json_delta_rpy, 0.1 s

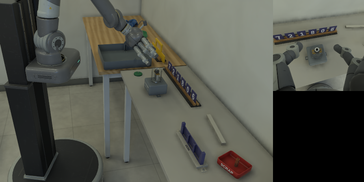R 564 160 244, 78 5 -62, 8 -100 2, 84, tips 0 -55 176, 30 125 157, 0 53 178, -30 125 157. Base. Camera 590 -1248 829, -6 86 -51, 99 10 4

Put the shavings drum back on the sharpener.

{"done": true}
